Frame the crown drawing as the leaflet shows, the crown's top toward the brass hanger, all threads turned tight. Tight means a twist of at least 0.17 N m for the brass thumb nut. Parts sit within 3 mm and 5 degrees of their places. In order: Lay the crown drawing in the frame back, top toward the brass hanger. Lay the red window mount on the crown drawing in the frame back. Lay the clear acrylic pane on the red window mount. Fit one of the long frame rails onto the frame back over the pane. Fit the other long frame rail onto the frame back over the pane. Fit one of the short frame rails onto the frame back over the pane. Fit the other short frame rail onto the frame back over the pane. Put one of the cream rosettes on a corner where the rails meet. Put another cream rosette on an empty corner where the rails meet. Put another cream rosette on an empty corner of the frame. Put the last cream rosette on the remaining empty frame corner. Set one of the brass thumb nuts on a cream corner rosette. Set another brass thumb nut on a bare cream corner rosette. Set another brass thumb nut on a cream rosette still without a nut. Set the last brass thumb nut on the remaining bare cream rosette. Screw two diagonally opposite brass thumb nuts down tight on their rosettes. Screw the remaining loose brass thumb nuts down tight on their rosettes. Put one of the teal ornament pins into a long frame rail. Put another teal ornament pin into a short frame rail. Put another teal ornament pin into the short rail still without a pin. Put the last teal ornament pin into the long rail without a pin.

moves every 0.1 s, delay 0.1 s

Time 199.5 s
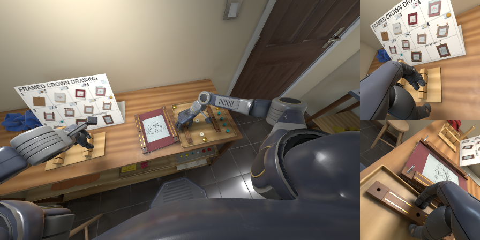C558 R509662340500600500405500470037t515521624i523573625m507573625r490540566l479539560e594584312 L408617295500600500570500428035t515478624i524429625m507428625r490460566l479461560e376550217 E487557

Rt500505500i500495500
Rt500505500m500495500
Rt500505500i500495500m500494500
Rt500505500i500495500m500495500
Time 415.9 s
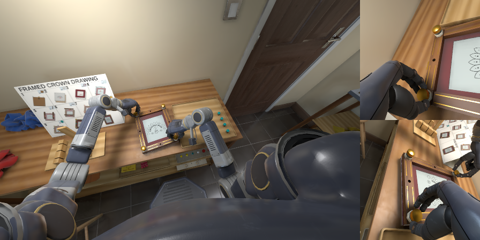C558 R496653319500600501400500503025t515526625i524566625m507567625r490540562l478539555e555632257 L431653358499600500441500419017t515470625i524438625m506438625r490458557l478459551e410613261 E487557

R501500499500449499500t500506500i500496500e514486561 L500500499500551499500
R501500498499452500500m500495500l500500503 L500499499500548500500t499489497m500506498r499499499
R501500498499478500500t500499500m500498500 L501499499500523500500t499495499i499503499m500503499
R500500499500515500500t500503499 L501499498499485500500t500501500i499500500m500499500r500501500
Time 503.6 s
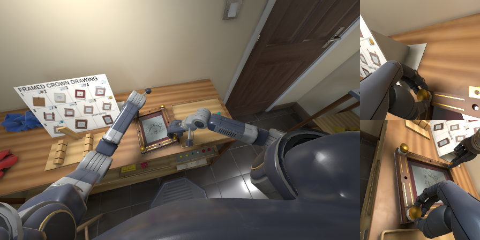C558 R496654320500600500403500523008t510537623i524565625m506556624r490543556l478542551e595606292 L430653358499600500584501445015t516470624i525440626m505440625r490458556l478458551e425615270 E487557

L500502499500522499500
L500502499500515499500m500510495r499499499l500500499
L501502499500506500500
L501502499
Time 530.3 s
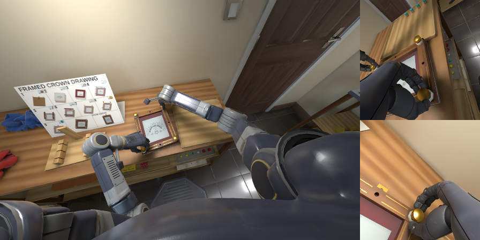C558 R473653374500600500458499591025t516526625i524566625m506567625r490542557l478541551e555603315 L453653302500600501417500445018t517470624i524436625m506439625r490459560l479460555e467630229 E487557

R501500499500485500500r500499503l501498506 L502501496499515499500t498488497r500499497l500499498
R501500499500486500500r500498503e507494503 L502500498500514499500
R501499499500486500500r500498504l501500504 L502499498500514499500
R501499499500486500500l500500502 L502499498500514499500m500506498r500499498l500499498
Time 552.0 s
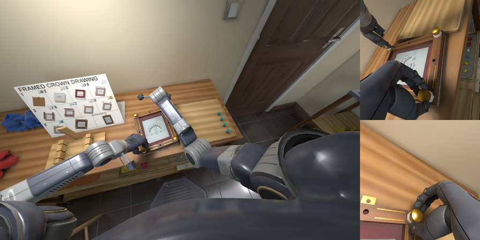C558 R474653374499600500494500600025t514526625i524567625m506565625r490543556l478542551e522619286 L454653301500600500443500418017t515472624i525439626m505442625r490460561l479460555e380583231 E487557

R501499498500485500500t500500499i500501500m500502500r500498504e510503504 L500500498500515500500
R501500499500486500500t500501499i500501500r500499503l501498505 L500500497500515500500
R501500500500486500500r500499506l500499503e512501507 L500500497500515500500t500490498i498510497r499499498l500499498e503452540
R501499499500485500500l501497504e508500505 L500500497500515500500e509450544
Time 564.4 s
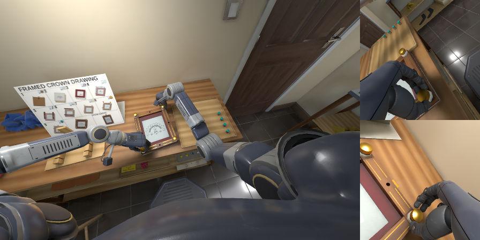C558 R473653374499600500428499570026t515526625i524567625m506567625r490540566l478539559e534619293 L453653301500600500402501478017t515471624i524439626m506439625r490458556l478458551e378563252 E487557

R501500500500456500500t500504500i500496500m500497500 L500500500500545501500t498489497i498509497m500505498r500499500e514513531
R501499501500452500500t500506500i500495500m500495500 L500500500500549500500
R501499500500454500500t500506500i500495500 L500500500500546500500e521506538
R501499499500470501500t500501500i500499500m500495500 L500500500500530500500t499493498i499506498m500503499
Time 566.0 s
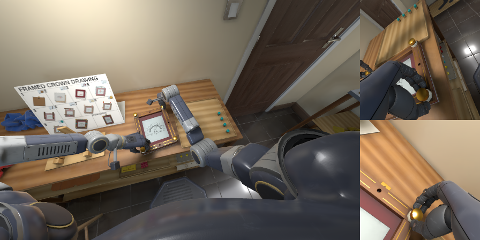C558 R473653374499600500456500590017t515530625i524563625m506562625r490540559l479540553e527621287 L453653300500600500415500448027t515474624i524432626m507433626r490459558l478459553e382548261 E487557

R500498499500508500500 L499500501501490501500r500500502l500500502
R500498500500508500500m500496498r500501499l500501499 L500500501501491501500r500500502
R500498500500508500500 L501499501501491501500r500500502
R500498500500508500500 L501499500500492501500r500500502l500500502
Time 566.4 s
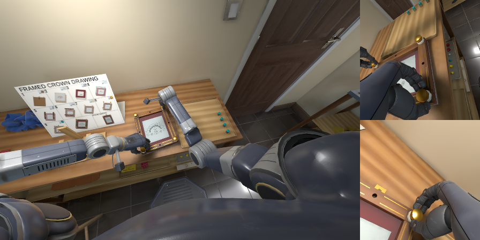C558 R474653374499600500468500595017t515530625i524563625m506562625r490541557l479540552e527621287 L454654301501600500423501436026t515474624i524432625m507433626r490459563l478460557e377562248 E487557

R500498500500508500500r500501499l500501499 L501499500500492500500r500500502
R500498500501508500500 L500500500500492500500r500500502
R500498500501508500500 L501500499500492500500
R500498500500508500500 L501499499500492500500l501501501
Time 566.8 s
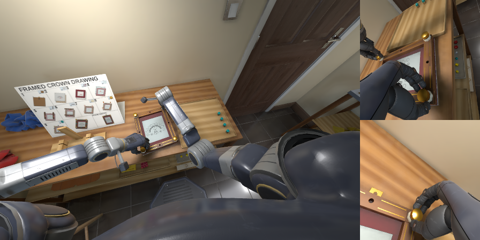C558 R473653374499600500480500598017t515530625i524563625m506562625r490542556l478542551e525620286 L453654301500600500431500427026t515474624i524432625m507433626r490459565l478460558e377572239 E487557

R501498500500508500500 L501499500501492500500
R500498500500508500500 L501500499501492500500
R500498500500513500500 L502500498500487500500
R500498500500526500500 L501500499499474501500
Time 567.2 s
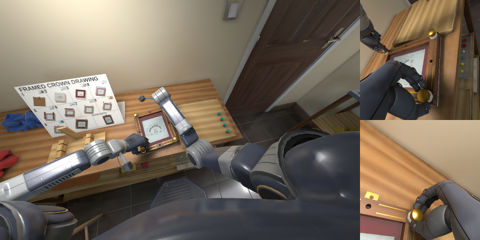C558 R473654374499600500492500600017t514530625i524563625m506562625r490542556l478542551e523619286 L453654301501600501441501419026t515474624i524432625m507433626r490460566l479461559e379581232 E487557

R501498500500539500500 L501500499499462501500t500498500i500501500m500503499
R501498500500544500500 L501499500500457500500t500495500i500505500m500506499
R501498500500544500500 L501499501501456500500t500495500
R501498501500539500500t504514496r499501500 L501499500500460500500t500495500i500505500m500505500e543542500
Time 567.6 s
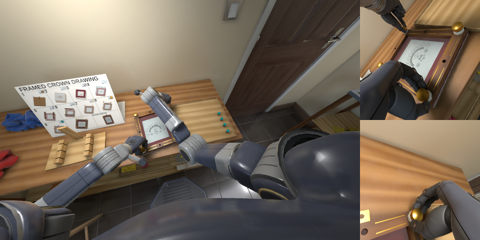C558 R473654374499600500542501591017t514530625i524562625m506562625r490542556l478542551e514613290 L453654301501600500487500401023t515473624i524434625m507436625r490460566l479461559e394606219 E487557

R501498501500523499500 L502499499500477501500t501500500i500505500m499500500e530526502
R501498500500508499500 L502500499500493501500t501497499i500501500m499501500e522515494
Lt502492498i499502499m499503499r500500499l500500499e520511488
Lt502487497i499503498m500505498r500500497l500500497e520509488
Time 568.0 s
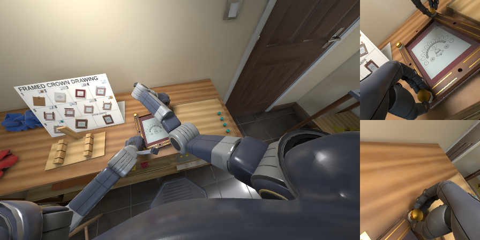C558 R473653374500600500572500570017t514530625i524562625m506562625r490543556l478542551e507602295 L453653301501600501524501403020t514473625i524438626m506438625r490460566l479461559e409618216 E487557

R501498500500498500500t503511497i499496499m500497499 L502500499500502500500t502491498i499503499m500503499l501500497e515506490
R501498501500483500500t501504499i500498499m500499499 L502500500500517500500t502491498i499504499m500504498r500500497e495494491
R501498500500466500500t500499500i500501500m500501500 L502500499499535501500r500500497l501499498
R501499499500457500500t499498500i500502500m500502500 L501500498500543501500l500500498
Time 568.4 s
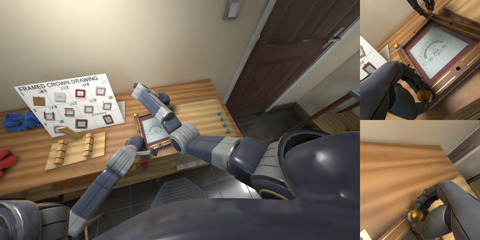C558 R473653374500600500569500573017t515530625i524563625m506562625r490543556l478542551e509605294 L453653301501600501520501402018t514471624i524437625m506438625r490460563l479461557e413619212 E487557

R501499499500454500500t499497500i500503500m500504500 L501500498500546500500t499491498i500506499r500500497l500500498e447457516
R502499499500454500500t499497500i500503500 L501500498500546499500t498490497i500507498r500500497l500500498
R502500499501456500500 L502500499500544499500t498490497i499508497m500505498l500499498
R502500499501457500500r500498503l501498504e529510505 L502500499500542500500r499499497l500499498e463444547
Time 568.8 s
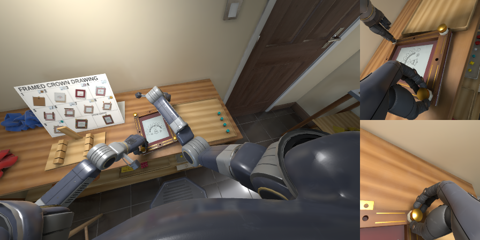C558 R473653374500600499503501600024t515527625i524566625m506566625r490543556l478542551e521618287 L453653301500600500450500413017t516469624i524436626m506438625r491460560l479461554e391602218 E487557

R502500499500458500500r501497504l500499503e533504515 L501499499500542500500t498490497e478456545
R503500499500458500500t500501500m500501501r500498506l501498506 L501499499500542500500l500499499
R502500498500457500500r500499503 L501499499500543500500
R501500498500454500500r500500502l500500503 L501499498500547500500t497490497i499508498r500499499l500499499
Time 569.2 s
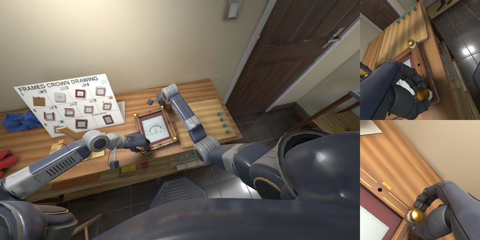C558 R473653374500600500443500582026t515526625i524567625m506567625r490540560l478540554e532620291 L453653301500600500409500459017t516469624i524436625m506439625r490459557l479460552e380583236 E487557

R501500499500450500500t500503500i499499500m500499500r500500504l500499503 L501499498500551500500
R502500500500450500500t500507500i499494500m500495500r500500504 L501499498500550500500e514497549
R502499499499453500500m500495500l501499502 L500499498500547500500
R502499498499462500500t500504500i500494500m500495500 L500499498500538500500t499492498i499505499m500504499r500499499
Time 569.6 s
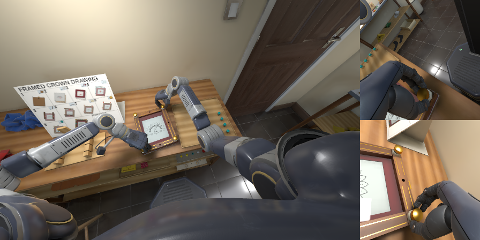C558 R473653374500600501403500525022t515529625i524566626m506566625r490540565l478539559e534613302 L453653301500600501404500530017t515470624i524437625m506438625r490458556l478459551e384582254 E487557

R501498498500493500500t500504499i500498499m500499499 L500499498500507500500t499497500i500502500m500501500r500499500e503498508
R501499498500526500500t500508497i500496498m500497498r500500499l500500499 L500499498500474501500t500501500i500499500m500499500r500501500
R501499497500544500500t500513496i499494498m500495498r500500497l500500498 L500499498500456501500t499502500i500498500m500497500r500501500
R500498498500550500500t501514496i499493498m500494498l501500497 L500500498500450500500t500503499i500497499m500497499e485504452
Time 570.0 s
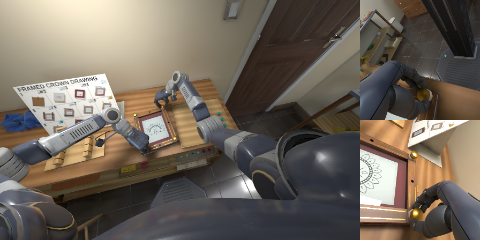C558 R473653373500600500401500512019t515531625i524564626m506564625r490540566l479539559e534610305 L453653300500600500409500542019t515470625i524436626m506437626r490458556l478459551e385582257 E487557

R499498499500550501500m500493497r500500497e491521466 L500500499500449499500
R500498500501547501500t504512497m500492497r500500497l501501497e478513468 L500500500501452500500t500501500i500499500
R501498500500545500500 L501499499501456500500e499509462
R501498500500544499500r500500497l500500498 L502499499500457499500e508527458
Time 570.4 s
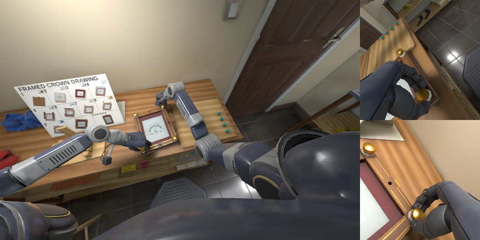C558 R473653374499600500434499575017t514532625i524563626m506564625r490540562l479539556e531620291 L453654301499600500405499470025t515473624i524433625m506434625r490459556l478459551e380582239 E487557

R501498500500543499500r500501497l500500498 L502499499500457499500m500501500
R501498500500543500500 L502499499500457500500
R501498500500545500500m500494498r500501497l500501498 L501499500500455501500m500499501r500501502l500501501
R501498500500546500500 L500499501500454501500t500497500i500503500m501499500r500501509l501502508
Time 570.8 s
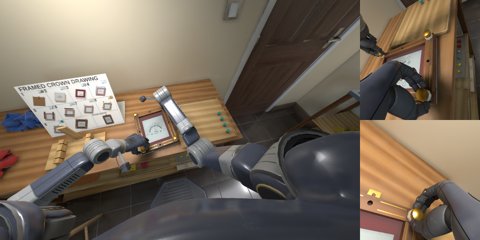C558 R474653374499600499493501600017t516531625i524563626m506563625r490541559l479540553e524619287 L454653300501600500441500419025t515473624i524433625m506434625r490459556l478459551e387597221 E487557

R501498500501546500500 L500499501500454501500t500495500i500505500r500501510e551545482
R502498500501544500500r500501499l500501499 L500500501500456501500t500495500i500505500l501501507e537532502
R502498500500538500500 L500499500500462501500t500499500i500501500e521520516
R501498500500522500500 L500499500500478501500t502495498i499501499m500502499r500500499l500500501
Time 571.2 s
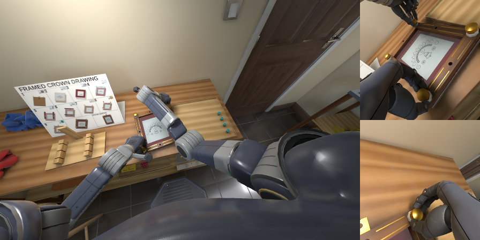C558 R473653374499600500557500582017t516531625i524563625m507563625r490541557l478540552e511608293 L454653301501600500505500400021t514471625i524437626m506433625r490460566l479461559e407616213 E487557

Rm499495498r499501499l500501499 Lt503490497i499503498m500504499r500500497l500500497
Lt502489497i499504499m500505499
Lt502489497i499505499r500500497l501500497
L501500499r500500497l501499497
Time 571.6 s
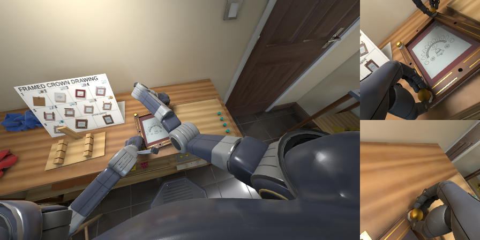C558 R473653374499600500572500570017t515531625i524563625m506563625r490542556l478542551e507602296 L453653301501600501525501403019t514470624i524436625m506436624r490460564l479461558e410619216 E487557

Lt502493499m499500500
R502497499 Li500504499r500500497l500500498
Lr500500497l500500498
Lt501496499i500503499m500499500l500500498
Lr500499499l500499499
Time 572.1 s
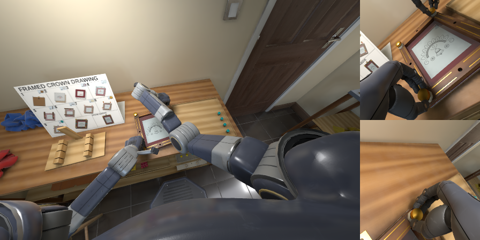C558 R473653374499600500571500570017t515531625i524563625m506563625r490542556l478542551e507603295 L453653301500600501524500403019t514470624i524436625m506437624r490460560l479460554e410619216 E487557

Lr500498500
hold
L501500499e496498503
R502498500r500501500 L501501499500501500500e492496505
R502498500500487500500t501506498i499497499m500498499 L500501499500514500500
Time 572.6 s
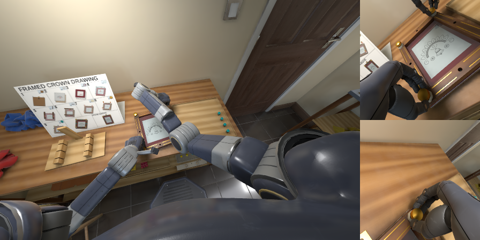C558 R473653374499600500571500570017t515531625i524563625m506563625r490542556l478542551e507603295 L453653301500600500524500403020t514471624i524436625m506436624r490458559l479459553e409618216 E487557

R502498499500469500500t500499500i500501500m500501500r500499500 L500501499500531500500l500500501
R502498499500458500500t500498500i500502500m500502500r500499500 L501500498500542501500t501495499
R501499499501455500500t499497500i500503500m500504500 L501500498500546500500t499494499i499505499m500501500r499500499l500500499
R501500499501455500500t499497500i500504500m500504500 L501500499500546500500t499493498i499507498m500502499r499499498l500499498
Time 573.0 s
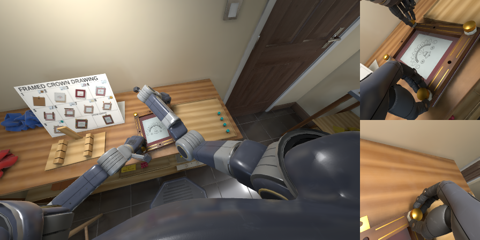C558 R474653374499600500540501592020t517529625i524565626m506564626r490542556l478542551e515612290 L453653301500600500486500401019t516470624i524435625m506436624r490458559l479459554e394606218 E487557

R501500499500463500500t499497500i500503500 L501499500501537500500i499508498m500504499
R502500499500474500500i500501500m500501500r500498503l501498504 L501498500501526499500t499493498i499508498r500499498
R502499499500480500500r500499506l500499503 L501498499500520499500t497493498l500500499
R502499499500482500500t499500499r500499505l501498506 L501499498500518500500t496492498
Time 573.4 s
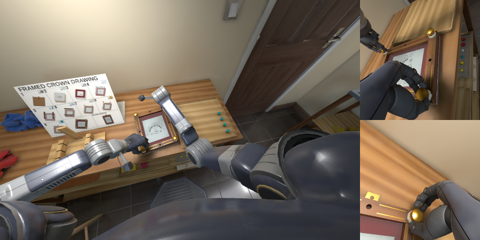C558 R473653374500600500490500600027t516526625i524568626m506568626r490542556l478542551e524619287 L453653301500600500439500421018t517469624i524436625m506436624r490457557l478458552e379580233 E487557

R501499499500482501500m501499500r500500503e514502506 L501499498500518500500
R501500499500483501500r500500502l500500503e517502509 L500499499500518500500e505452543
R502500499500482500500t500501500r500500502l500500502e516500510 L500500501500518501500e506473527
R501500499500480500500r500500502l500500502 L500500500500520501500e501506503
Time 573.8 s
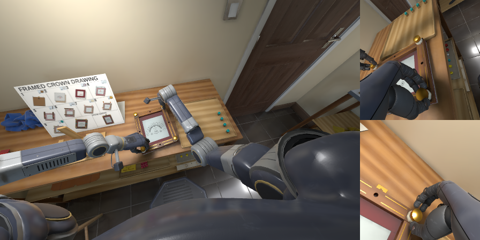C558 R474652374499600500461500592027t515526624i524568625m506567625r490540562l478540557e530620289 L453653301500600500418500443017t516468624i524436625m505435625r490457556l478459551e378560250 E487557

R501500499500479500500r500500502 L501499499500521500500t496493498
R500500498500479500500r500500502 L501499498500522499500
R501499499501479500500r500500502l501500501 L501500498500522499500
R501499499500474500500 L501499499500526500500
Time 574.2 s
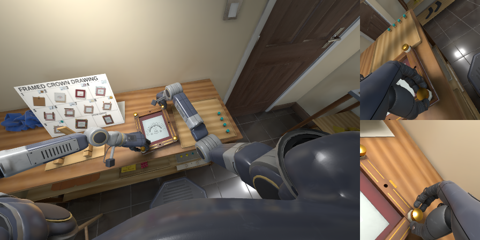C558 R474653374499600500434500576026t515527624i524568625m507567625r490540564l478540559e533620292 L453653301500600500405500470018t516469624i524436626m505437624r490457556l478459551e378565250 E487557

R502500499500462500500 L501499499500539501500
R502500500500453500500t500505500i499494500m500495500 L501500498500548501500e516512536
R501499500500453500500 L501499498500548500500
R501498500501456500500t500505500i500494500m500494500 L501499500501545500500t495492498i499504499e521500541
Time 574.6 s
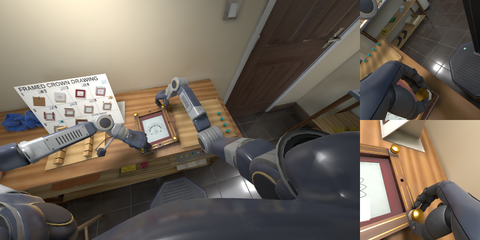C558 R474653374500600500408500540025t515527624i524567625m507567625r490540566l479540559e534614302 L453653301500600500401500514018t516469624i524436625m505436624r490457556l478459551e382572258 E487557

R501498499501479501500t500499500i500496500m500500499 L501499499500521500500t498496499i500502499m500502499
R501499498500515501500t499505499i500497499m500498499 L500499499500485500500t501500500i500501500m500499500
R501499497500539500500t499510497i499495498m500497498r500500498l500500498 L500500498500461500500t501501500i500499500m500497500e483500467
R501498497500548500500t500514496i499494498m499494498r500500497 L500499498500452500500t501503500i500498500m500497500
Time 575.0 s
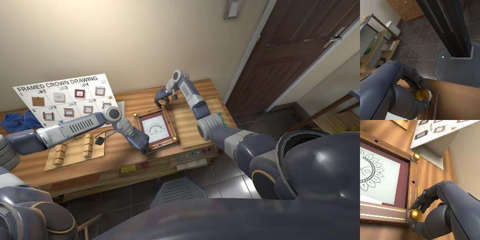C558 R473653373499600500400499506020t516528625i524563626m507564625r490540566l479540559e534609306 L453653300501600500412500547019t515470624i524436625m505436624r490457556l478459551e384572263 E487557

R500499499500549501500t503512496l501500497e496523467 L500499499500451500500e485490464
R500498500500540501500t504511497m499492497r500500497e488514473 L501499500500460500500m500499500
R501498500500530500500r500500497l501500498e484507480 L501500500500471500500
R501498500500525500500t504510497l500500498e484503485 L501500500500476500500
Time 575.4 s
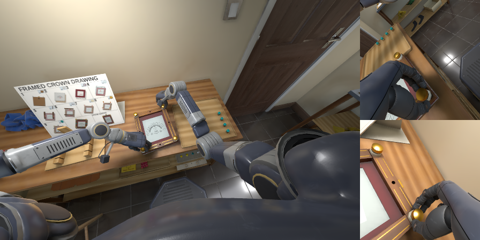C558 R474653374499600500426499567017t513531624i524562626m506564626r490540563l479540557e533619293 L453653301500600500402500482024t516473625i524434625m505433624r490457556l478459551e378568250 E487557

R501498500501524500500t504509498m500494498r500500497l500500498 L501500499501477500500m500502500
R501498500501523499500t503507498i499496498m500495498l500500498 L501499499500477500500e499487501
R501498499500522499500r500501497l500501498 L502499498500478500500e497511485
R501498499500522500500l500501498 L502499498500478500500i499501500e497537466
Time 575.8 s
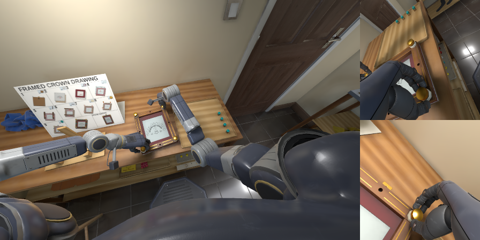C558 R474653374499600500451499587017t515531624i524562626m506563625r490540560l479540555e528621288 L453654301500600501412500453024t516473624i524434625m505433625r490457556l478459551e378561249 E487557

R500498499500521500500 L501499499500478500500e502551457
R501498499500521500500 L501499500500478500500
R501498499500523500500r500501499l500501499 L501500500500477500500
R501498499500532501500 L501501500500469501500
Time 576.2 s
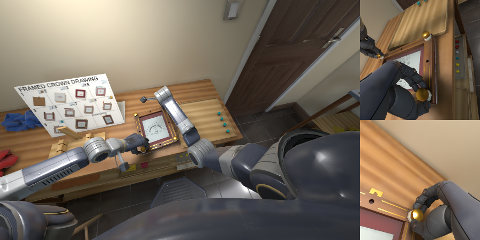C558 R474653374500600500485500599018t515530624i524562625m506563625r490541557l479541552e525620287 L454653301501600500435501424024t516473624i524434626m505434625r490457556l478459551e379580233 E487557

R501498499500542501500 L500500499500459501500t499499500i500501500m501500500r500501502l500501502e539565462
R501498499500545500500 L500498500501455501500t499495500m501504501r500503510l501502508
R501498500500544500500 L500499500500456501500l501502508
R501498500500537500500t502506499i499496499m500496499r500501500 L501499500500462501500t500495500m500504500r500501507e535535505
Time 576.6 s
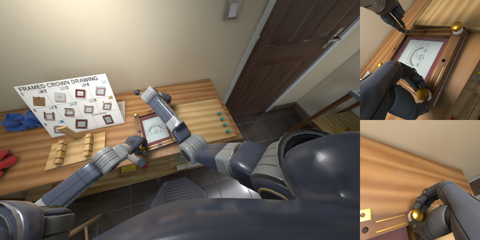C558 R474653374499600500540500592018t515530624i524563625m506564625r490542557l478542552e515613290 L453653301501600500486501401022t515472624i524434626m506434625r490459559l478460554e395606217 E487557

R502498499500507500500t501502500i500499500m500499500 L501499500500491501500t500498500i500502500m500501500
R501498499500474500500t500499500i500501500m500501500r500499500 L501500500500523501500t502494498i500504499m500502499r500499500
R501499498500456500500t500498500i500503500m500502500r500499500 L501500498500540501500t502489497i499505499m500504498r500500497l500500498e452451513
R501499499500449500500i500503500m500503500 L502500498500546500500t501486496i499506498m500505498l501500497
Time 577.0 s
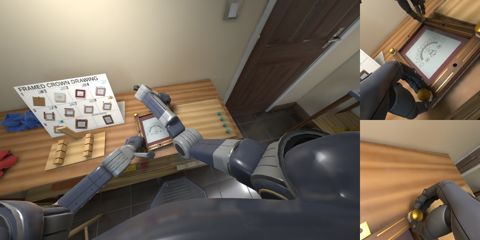C558 R474653374500600500550500586019t515529624i525563625m506564626r490542557l478542552e513610291 L453653301500600500501500400020t515471625i524435626m506437626r490460566l479461559e397609219 E487557

R501500499500449500500 L502500499500545500500t499489497i499507498r500500497
R502499500501455500500 L503499499500541499500i499509498m500505498r500500497l501499497e467419553
R502499500501460501500t500499500i500501500m500501500r500499504l500499501e528507507 L504499497500537499500r500500497e482412566
R502499499501469501500l501497503e526503512 L503499498500527499500l500500498e497424562
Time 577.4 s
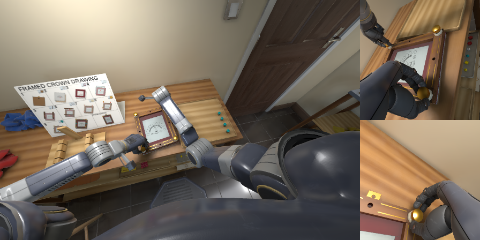C558 R474653374500600499488501599024t515528624i525566625m506566626r490542557l478542552e525619287 L453653301500600500447500415017t516468624i524434626m506438625r490460563l479461557e379579234 E487557

R503500498500482500500 L502499499501515500500t498491497m500505498r500500497l500500498
R502500498500491500500r500500502 L501499498501509500500
R500499498500493500500i499500500r500500502l500500502e505499505 L501499497500507500500
R501500499500493500500r499500503l500500502 L501499498500507500500t499490497i499507498m500505498r500499498l500499498
